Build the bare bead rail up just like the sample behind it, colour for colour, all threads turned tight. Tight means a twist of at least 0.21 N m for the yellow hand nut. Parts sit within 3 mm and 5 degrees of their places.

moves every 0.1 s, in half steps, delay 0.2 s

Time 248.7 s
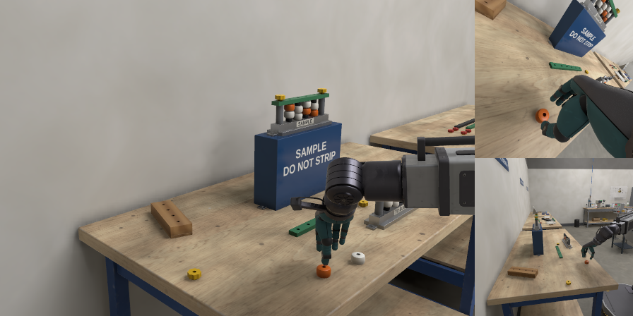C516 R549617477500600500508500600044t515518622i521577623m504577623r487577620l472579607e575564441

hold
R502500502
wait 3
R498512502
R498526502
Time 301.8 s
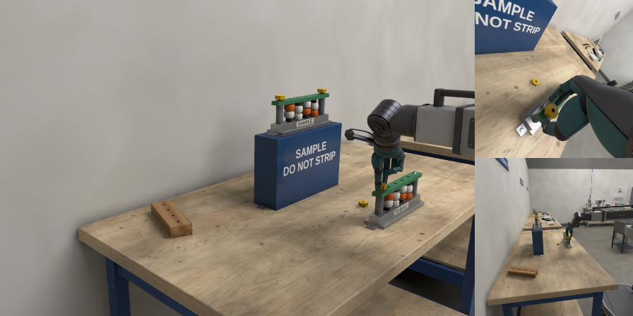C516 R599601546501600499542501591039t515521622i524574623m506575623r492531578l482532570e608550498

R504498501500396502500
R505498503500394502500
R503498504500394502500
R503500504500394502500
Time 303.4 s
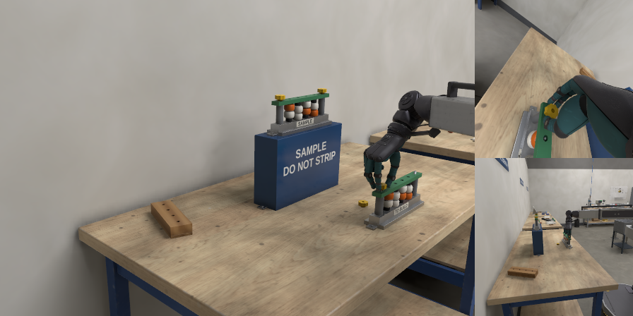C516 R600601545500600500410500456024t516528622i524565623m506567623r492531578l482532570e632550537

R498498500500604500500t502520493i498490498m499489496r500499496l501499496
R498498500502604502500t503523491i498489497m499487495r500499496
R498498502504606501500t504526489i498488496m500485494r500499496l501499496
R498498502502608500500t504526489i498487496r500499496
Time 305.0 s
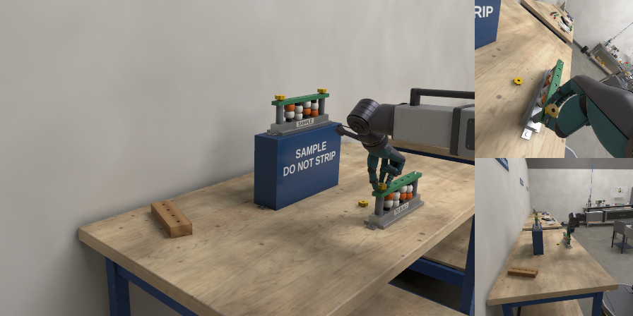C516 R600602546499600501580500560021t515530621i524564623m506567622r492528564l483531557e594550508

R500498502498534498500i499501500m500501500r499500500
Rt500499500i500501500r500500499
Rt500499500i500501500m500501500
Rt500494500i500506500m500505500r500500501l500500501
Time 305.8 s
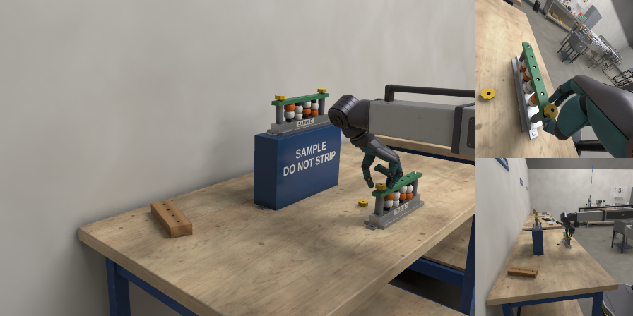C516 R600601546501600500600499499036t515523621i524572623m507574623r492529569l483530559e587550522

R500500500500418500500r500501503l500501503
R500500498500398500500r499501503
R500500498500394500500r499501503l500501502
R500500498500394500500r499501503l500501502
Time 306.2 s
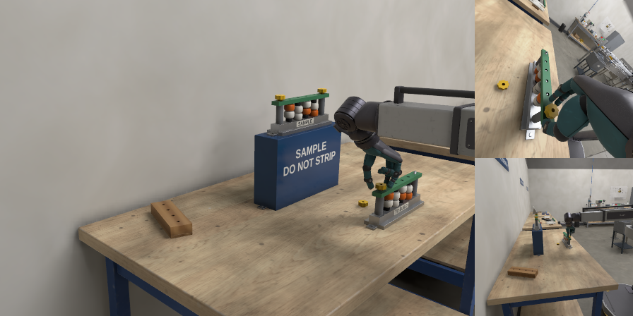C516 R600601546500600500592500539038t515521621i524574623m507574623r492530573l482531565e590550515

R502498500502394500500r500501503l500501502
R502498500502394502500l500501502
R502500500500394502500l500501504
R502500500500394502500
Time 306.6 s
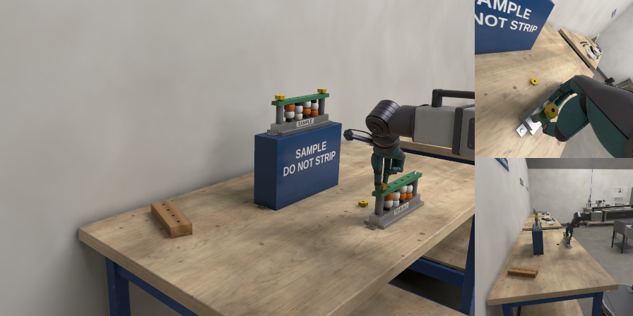C516 R600602545501600499536500593038t515521621i524574623m507574623r491531577l482532567e605550500

R502498500500394502500l500500502
R502498502500394502500l500500501
R503500504500394502500l500500501
R503500504500394502500
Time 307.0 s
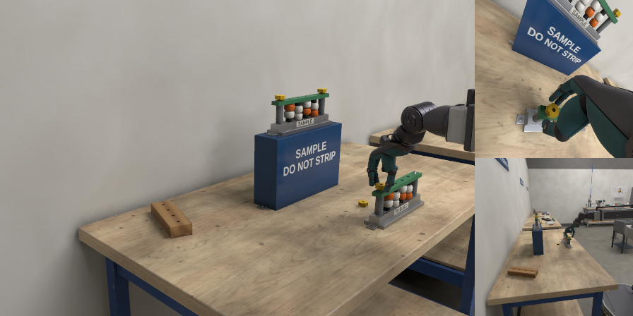C516 R600602545501600499458502591038t515521621i524574623m507574623r491532578l482532570e624550498

R503498504500394502500
R503498504498394502500
R503500504498392502500m500499500
R501500504498392500500t500504500i500496500m500495500
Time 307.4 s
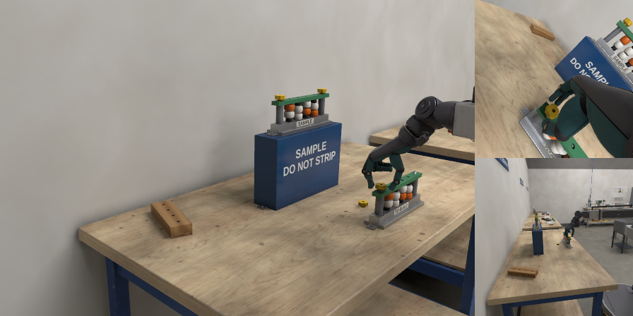C516 R600601545501600500406501534038t515521621i524574623m507574623r491532578l482532570e635550513

R501500504498398500500t500508500i500493500
R501498504496434501500t500510500i500490500m500495500
R501498504496476501500t500503501i500496500m500495500
Rt500497500i500496500m500495500
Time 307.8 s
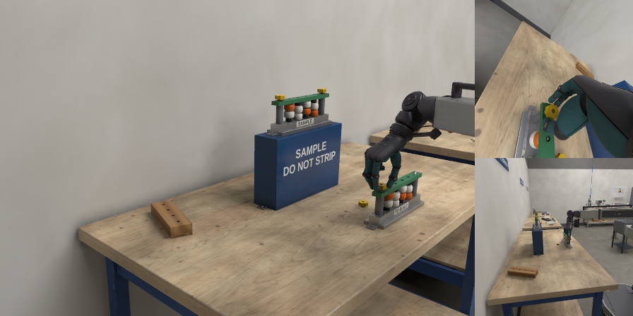C516 R600601545500600501408501460029t515526621i524569623m507570623r491532578l482532570e633550534

R500500502500500500500t500508497i499497499m500495498r500499498l501500500
Rt502520493i498491498m499490496r500499496l501499497
R500500502500504500500t503529488i498486496m499485493l501499496
R500500500500540500500i498486496r500499496l502499496
R498500500500582500500t503528488i498484495m499483493r500499496l502500496
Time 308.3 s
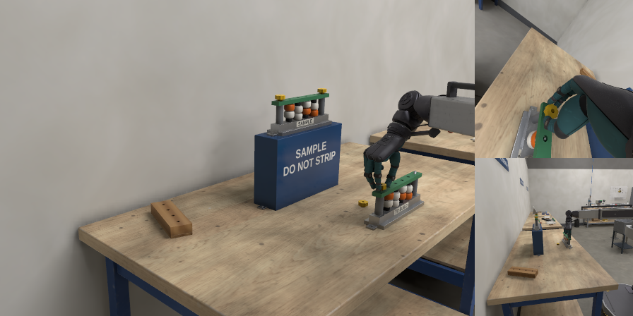C516 R600601545500600500410500456023t515528621i523565623m507567623r491531577l482532569e632550537

R498500500500602500500i498485496r500499496l502500496
R498500500502604500500t502526489i498486496m500484494r500499496l501499496
R498500500502606502500t502525490i498487497m500486495r500499496l500499496
R498500500502606502500t502523491i498488497m500487495r500499496l500499496
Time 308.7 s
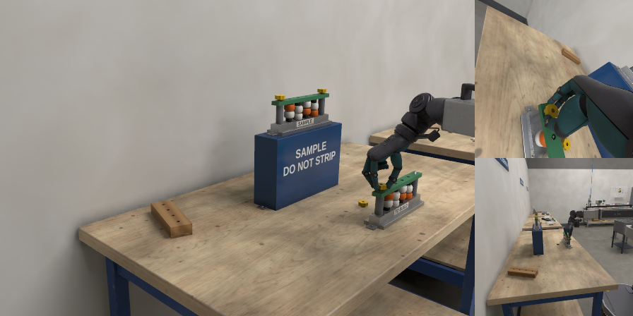C516 R600601545501600499400501505020t516530621i524564622m505566622r492530573l484531564e636550524

R498500500502606500500t502521492i498489497m500487495r500499496
R498500500502604500500t502518493i498490497m500488495r500499496l500501498
R498500500502604500500t502516495m500489496r500500496
R498500502502606500500t502515495i498491498m500489496r500500496l500501499
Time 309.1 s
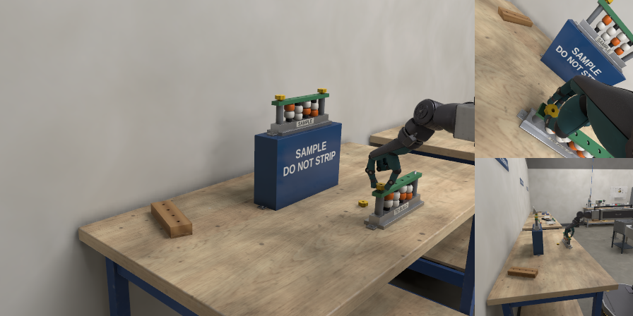C516 R600602545500600499434501575021t515530621i524564623m505567623r492529569l484530559e631550504

R498500502502606500500t502516495i498490498m500488496
R498500502502606498500t502517494r500500497
R499500504502606498500
R501500504500606498500
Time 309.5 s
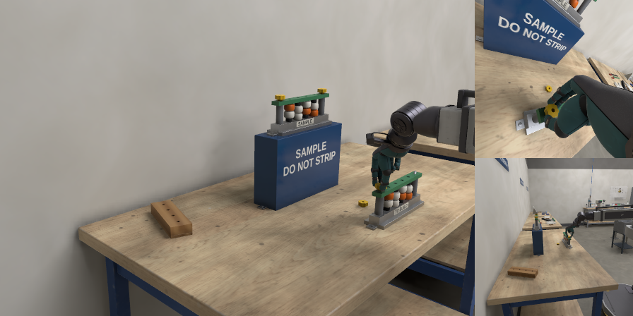C516 R600602545499600499508501600021t515530621i524565623m506568623r492528565l483531557e615550497

R500500502500606498500
R500500502500606498500t501513496i499492498m500491497
R500500502500608498500t500505499i500497499m500497499r500500499
R500500502498602500500t499500500i500501500m500501500r500500501
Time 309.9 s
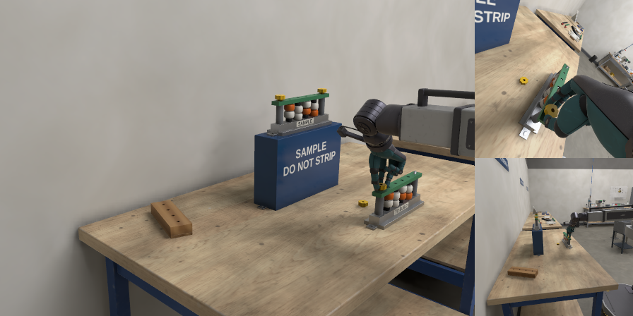C516 R600602546499600500577500564021t515530621i524565623m506567623r492528565l483531556e597550505

R500500502498566500500t500499500r499500500
R500500502498524498500i499501500r500500499
Rt501499500m500501500r500500499
Rt500498500i499502500m500502500
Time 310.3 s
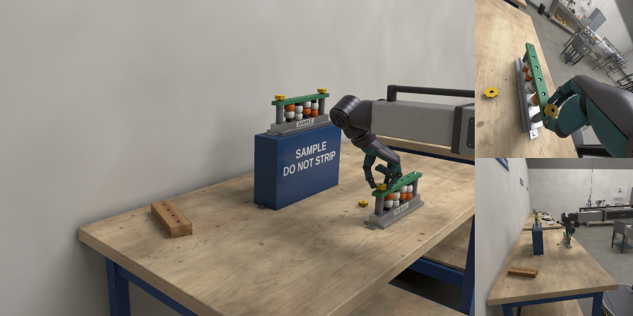C516 R600602546499600501600500504024t515529622i524566623m506569623r492528565l483531557e588550522

Rt500493500i500507500m500506500r500500503l500500502
Ri500509500l500499506
Ri500506499m500503499r499502509l499500507
Ri500502500l499501510
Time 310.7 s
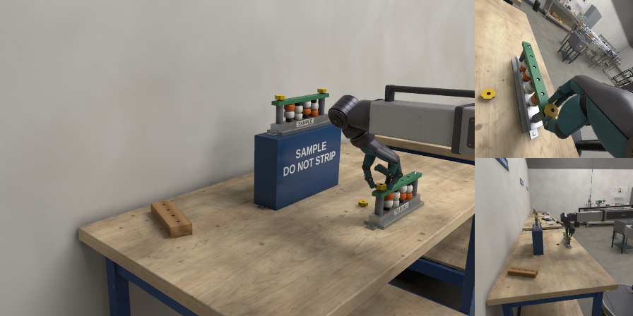C516 R600602546500600500600500499028t515527622i523568623m506571623r492528565l483531557e587550522

R500500502500490500500i500499500r500501505
R500500500500452500500r500501503l500501507
R500500500500414500500r500501503l500501504
R500498500500398500500
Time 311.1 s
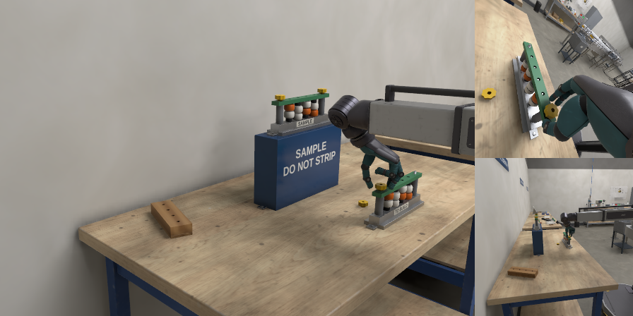C516 R600602546500600500600500500039t515521622i523575623m506574623r491530574l482531565e587550522

R500498500500394500500
R500500498500394500500
R500500498502394500500
R502500500502394502500
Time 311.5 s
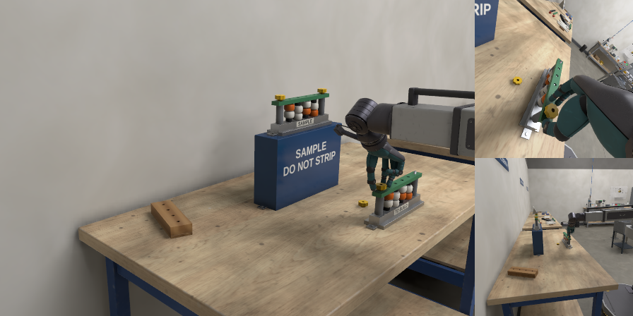C516 R599602546500600499575500567039t515521622i524574623m506574622r491531578l482532570e597550505

R502500500500396502500
R502498500500396502500
R502498500500394502500
R504498501500396502500
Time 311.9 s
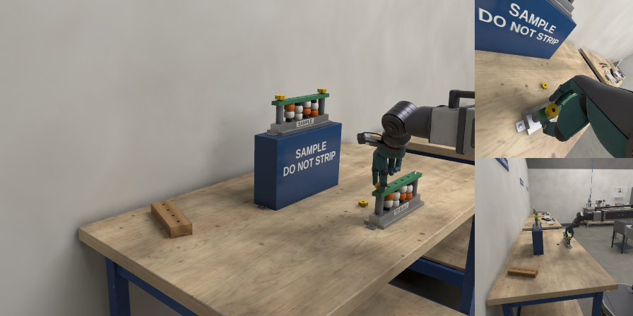C516 R599602545501600499504501600039t515521622i524574623m506574622r491531578l482532570e615550497

R505500503500396502500
R503500504500394502500
R501500504500396502500
R501498504498396502500
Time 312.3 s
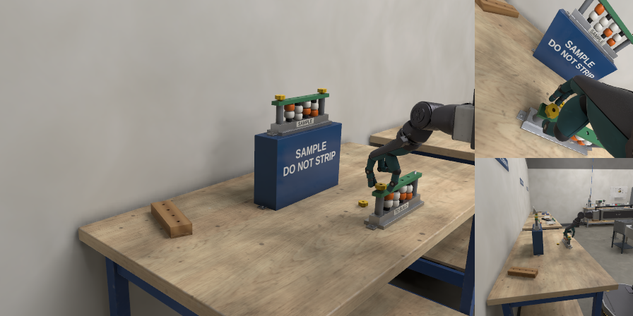C516 R600602545502600500431501573039t515521622i524574623m506574622r491531578l482532570e631550504

R501498504496394501500t500501500i500498500m500499500
R503500504498394500500t500505500i500494500m500495500
R503500506498404500500t500508500i500491500m500492500
R501498504496442501500t500509500i500495500m500491500
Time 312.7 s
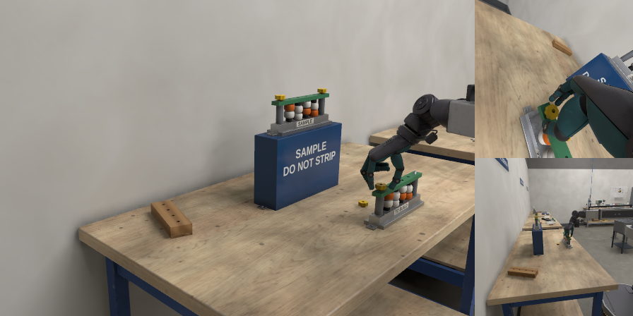C516 R600602545501600501401501512039t515521622i524574623m506574622r491531578l482532570e635550524

Rt500503500i500495500m500496500
Rt500499500i500498500
R500500502t501511496i499493498m500496498r500500498l501500499
R500500502500510500500t502523492i498488497m500490496r500499496l502499496
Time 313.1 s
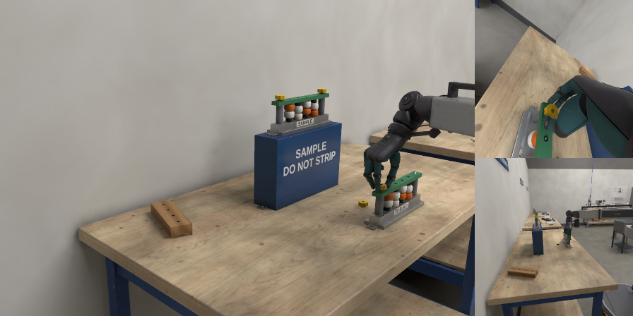C516 R600601545500600501409501458025t515527622i524567623m506567623r491531578l482532570e632550536

R500500500500548500500t503529488i498485496m500486494
R498500500500586500500t502523491i499488497m500489496r500499496l502499496
R498500500500602500500t502519493i499490497m500490496r500499496l502499496
R498500500502604502500t503520492i498489497m499489496r500499496l501499496
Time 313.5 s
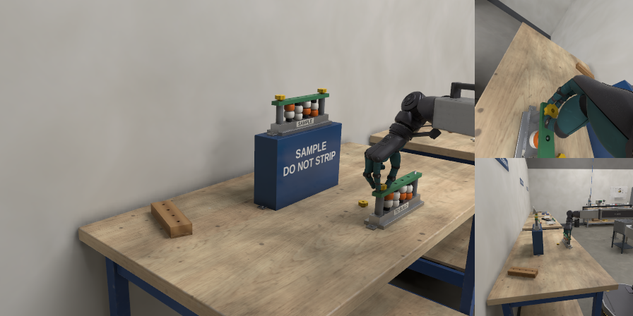C516 R600602545501600500404501473021t515530621i523564623m506566622r492530575l483531567e634550533

R498500500502606502500t504522492m499488496r500499496l501499496
R498500500502604500500t504522491i498488497m499487495r500499496l501500497
R498500502502604500500t504521492i498489497m500488495r500499496l501500497
R498500502502604500500t504519493r500499496
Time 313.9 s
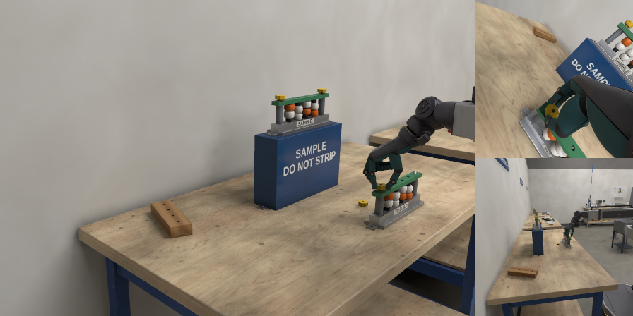C516 R600602545500600499413501549020t514530621i524564623m506566622r492529571l484530562e635550512

R498500502502606500500
R498500502502606500500t503517494i498489497m499489496r500500496l500501499
R498500502502606498500i498490497l500501499
R498500502502606498500
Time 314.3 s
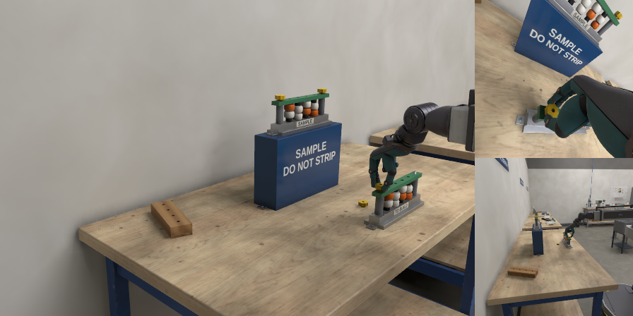C516 R600602545499600499473501596020t515530621i524564623m506567622r492528568l484530559e623550498

R498500502502604498500r500500497l500500499
R501498504500606498500
R501498504500606498500t503520493i499488497m500488496
R500500502500606498500t502514495i499491498m500491497
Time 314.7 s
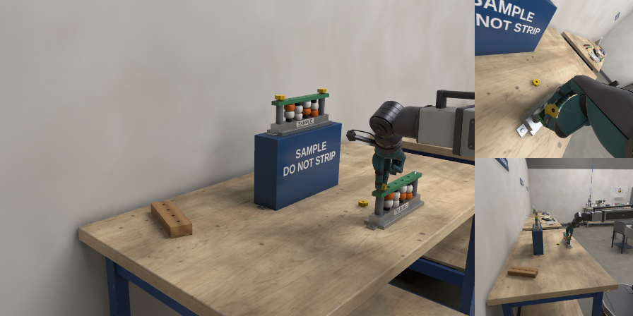C516 R600602546499600500550500586021t515530621i523564623m506567622r492528566l483531557e605550500

R500500502498606498500t500504499i500498500m500498500r500501500
R500498502498596498500t500499500i499501500m500501500r500500501
R500498502498556498500i499501500
R500500502498520498500t500499500i499501500m500501500
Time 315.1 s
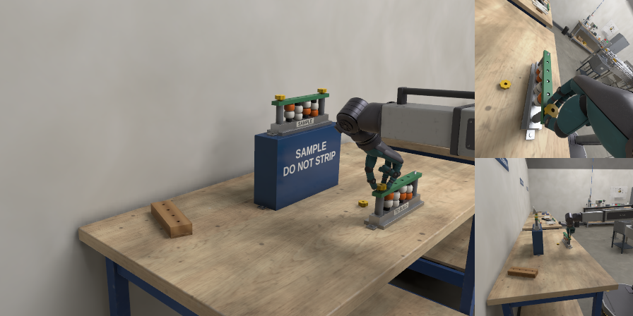C516 R600602546499600501597500524021t515530621i524565623m506567623r492528565l483531556e590550515

R500500500i500501500
Rt500497500i500503500m500503500
Rt500493500i500507500m500506500r500500503l500500502
Ri500508500l499500508
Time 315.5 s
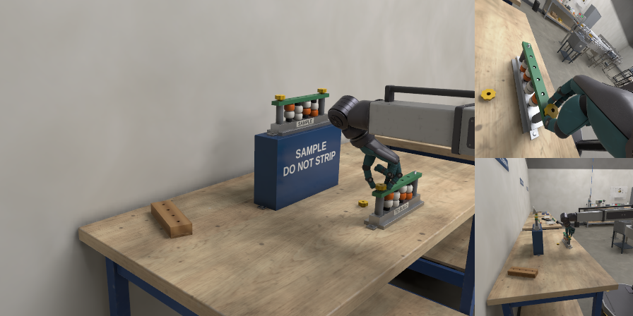C516 R600602546501600501600499499025t515528621i523567623m506569623r492528566l483530556e587551522

Ri500505500m500503500r499502507l499500507
R500500502500486500500r499501504l500501506
R500500502500446500500r499501503
R500500500500412500500r500501503l501500505
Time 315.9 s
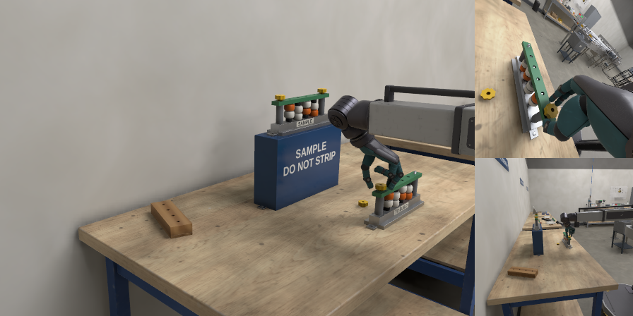C516 R600602546501600500600499499038t515522621i523574623m506574623r492529570l482530562e587551522

R500498498500396500500r500501503l500500505
R500498498500394500500r500501503
R500500500500394500500r500501503
R500500500500394500500l500501502
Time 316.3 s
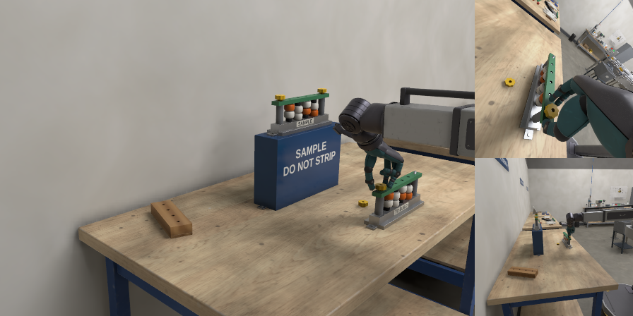C516 R600602546500600500585500553039t515521621i523574623m506574623r492530575l483531567e594550509

R502500500500396502500
R502500498500394502500
R502500500502394502500l500501501
R502498502502396502500l500501501
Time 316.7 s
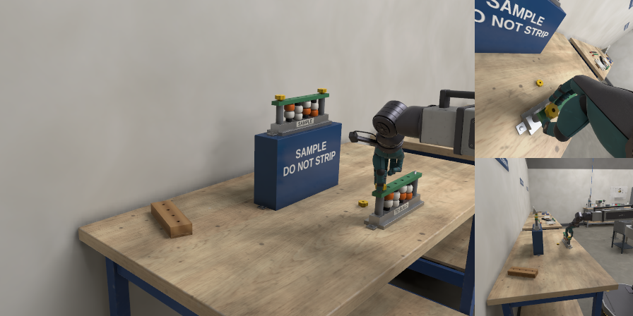C516 R599602545501600499531501595039t515521621i523574623m506574623r492531578l482531569e611550498

R504498501500396502500
R505500503498394502500
R503500504498394502500
R501500504498396502500
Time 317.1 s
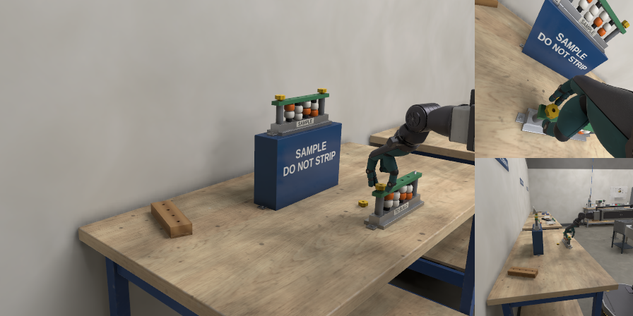C516 R600602545502600500445501584039t515521621i523574623m506574623r492531578l482532570e628550501

R501500504498394502500
R503498504498394502500t500502501i500498500m500497500
R503498504498394500500t500505501i500494500m500494500
R501500504498408500500t500508500i500491500
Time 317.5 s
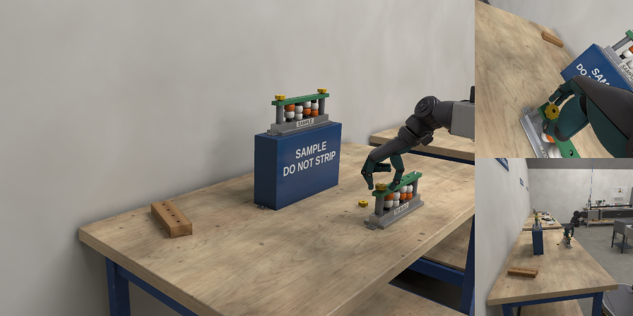C516 R600602545501600501402501519039t515521621i523574623m506574623r492531578l482532570e636550519

R499500504496448501500t500505500i500495500m500495500
R500498502496482501500t500505500i500495500m500495500
Rt500502499i500498499m500499499
R500500502t501513496i499493499m500494498r500499497l501500498
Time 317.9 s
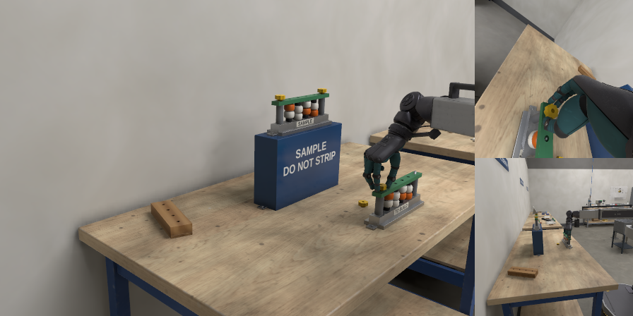C516 R600602545500600501409500458026t515527622i524567623m506568623r492531578l482532570e632550536

R500500502500514500500t502520493i499490498m500491496r500499496l501499496
R500500500500554500500t502519493m500490496l502499496
R498500500500588500500r500499496l502499496
R498500500502602500500r500499496l502500496
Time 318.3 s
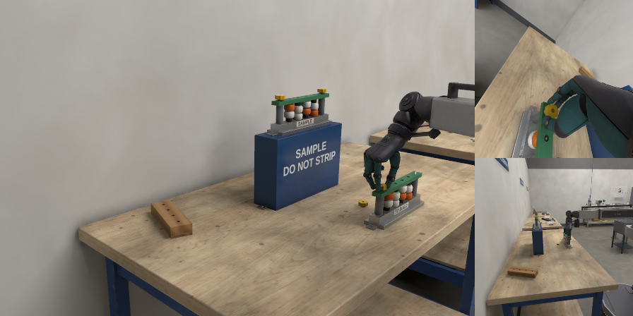C516 R600602545500600500408500461023t515529622i524565623m506567623r492531576l482532568e632550536

R498500500502604500500t503519493i498490497r500499496l501499496
R498498500502606500500t503521492i498489497m500490496r500499496l501499496
R498498500502606500500m500489496r500499496l500499496
R498498500502604502500r500499496
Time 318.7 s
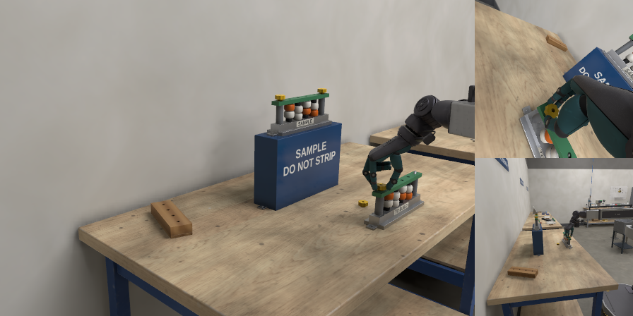C516 R600602545501600499405501531022t515529621i524565623m506567622r492530572l484531563e636550517

R498498500502604502500t504521492i498488497r500499496
R498498500502604500500r500499496l500501498
R496498503502606498500
R496498503502606498500t503519493r500500497
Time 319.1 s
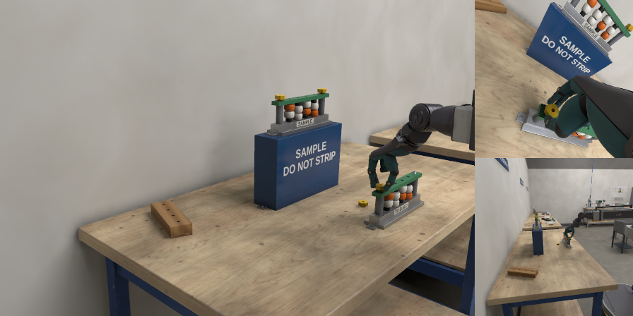C516 R600602545500600499456501590022t514530621i524565623m506567623r492528568l484530559e627550500

R498498502502606500500
R498498502502608500500
R499498504500606498500t503518493i498489497m500489496r500501498
R499498504500606498500
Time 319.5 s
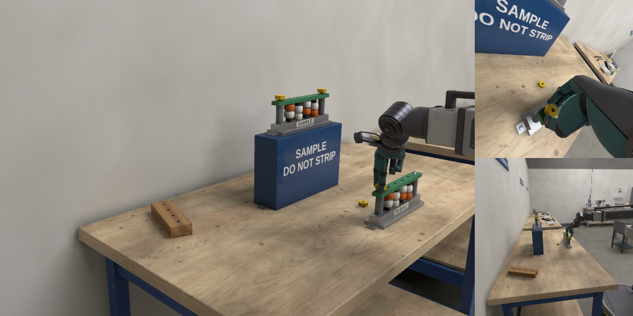C516 R600602545499600500533501594021t515530621i524565623m506567623r492528566l483531557e609550498

R500498502500606498500t502512496i498493498m500493497r500500499
R500498502498606498500t501503500i500499500m500498500r500499500
R500498502498592498500t499500500i500501500m500501500r500499501
R500498502498554498500t500499500
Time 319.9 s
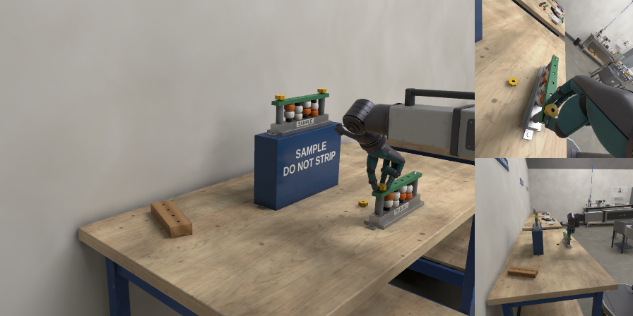C516 R600602546499600501587500550022t515530621i525565623m507567623r492529565l483531557e592551511

Ri500501500m500501500
Rt501499500
Rt501497500i500504500m500504500
Rt501493500i499506500m500506500r499501504l500500505
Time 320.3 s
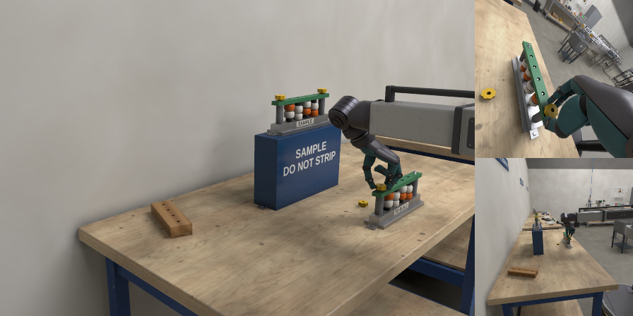C516 R600602546500600501600500499026t514527622i525567623m507569623r493528566l483531557e587551522

Rt500494500i499506500r499501505l499500505
Rm500502500r499501505l499501510
R500500502500484500500t500499500r500502506
R498500502500444500500r500502505l500501505
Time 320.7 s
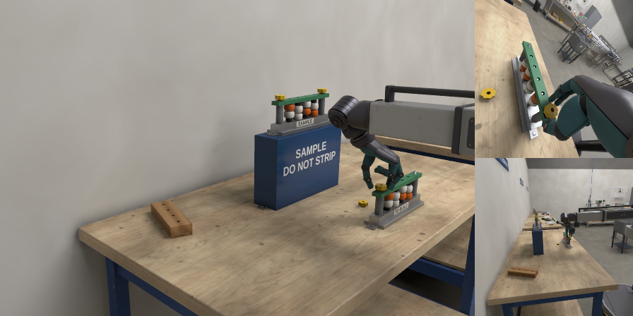C516 R600602546500600500600500500038t515521622i524573623m507574623r492528570l483531561e587551522

R498500500500410500500r500502505
R500500498500396500500l500501502
R502500498500394500500l500501504
R502498500500394500500
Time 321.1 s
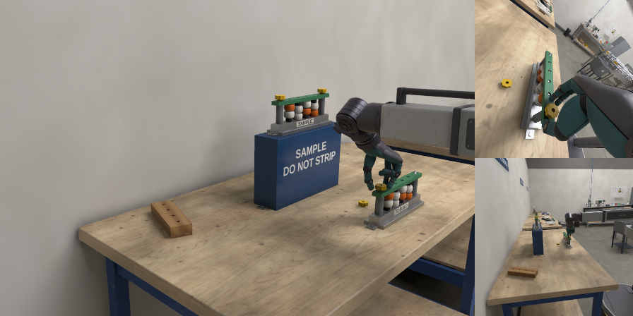C516 R599602546500600500589500546038t515521622i524574623m507574623r492531577l482532567e591551513

R500498500502394500500
R500500498502394502500
R502500498500394502500
R504500499500396502500
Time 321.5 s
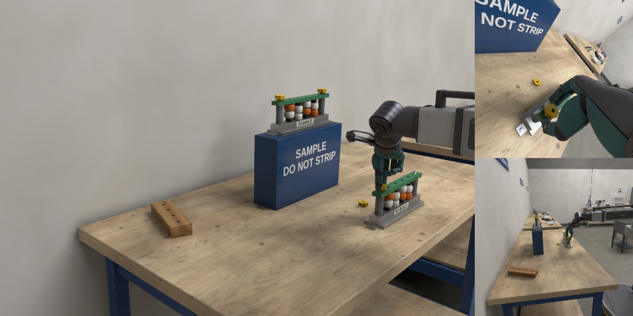C516 R599602545501600499529500596038t515521622i524574623m507574623r492531578l482532570e607550499

R504500501500396502500
R503500504500396502500
R503500504500394502500
R503498504500394502500
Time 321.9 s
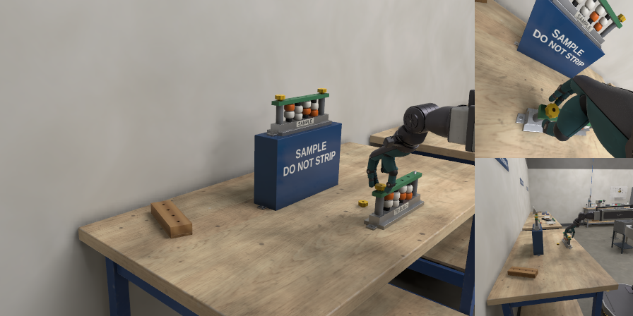C516 R600602545501600499452501588038t515521622i524574623m507574623r492531578l482532570e625550499

R503498504498394502500
R501500504498396500500
R501500504498394500500t500503500i500497500m500497500
R501500504496394501500t500506500i500495500m500495500
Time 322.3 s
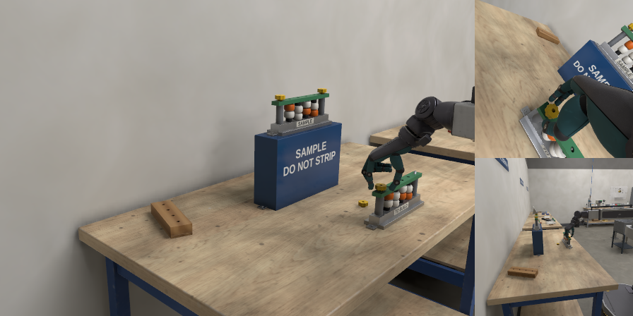C516 R600602545501600501404501526038t515521622i524574623m507574623r492531578l482532570e635550514

R503500504496410501500t500509500i500494500m500495500
R501498504496452501500t500504500i500494500m500495500
R500498502t500504500i500494500m500495500
Rt500501500i500499500m500499500
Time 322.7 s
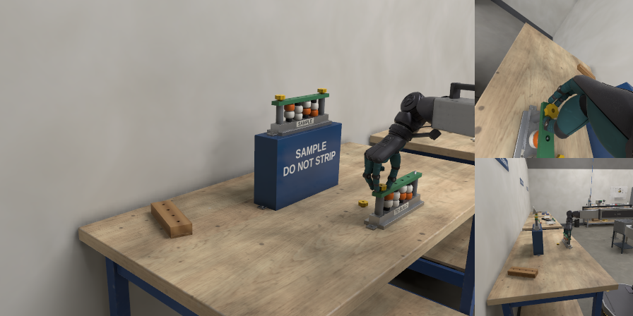C516 R600602545500600501407501463029t515526622i524570623m507570623r492531578l482532570e633550535

Rt501511497i499495499m499495498r500500498l501500499
R500500502500516500500t502522491i498490497m499490495r500499496l501499496
R500500500500556500500t503525490i498488497m499487495
R498500500500592500500t501519493i499491497m500489496r500499496l502499496
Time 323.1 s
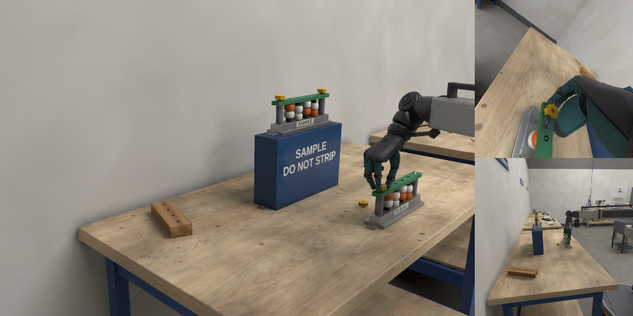C516 R601602545500600500409500458022t515529622i524565623m506567623r492531578l482532570e632550537

R498500500502604500500t501517494i499491498m500490497r500499496l502500496
R498500500502606502500t501519493i499490498m500489496r500499496l502500496
R498500500502606502500t502521492m499488496r500499496l501499496
R498500500502604500500i498490497r500499496l500499496
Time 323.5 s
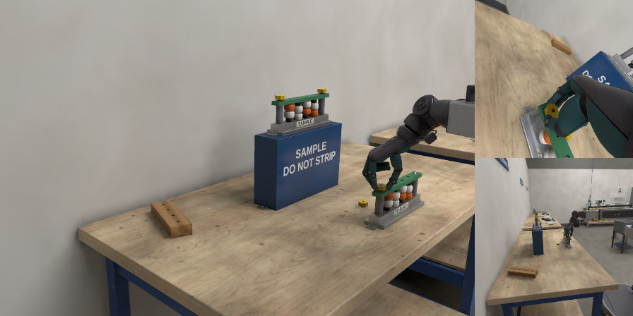C516 R600602545501600499401501514020t515530621i524564622m506567622r492530574l483531565e636550522

R498500500502604500500t503520493r500499496l500499496
R498500502502604500500t502518494i498491498m500488496r500499496
R498500502502604500500t502517494m500489496r500499496l500500498
R498498502502606500500t502516494r500500496
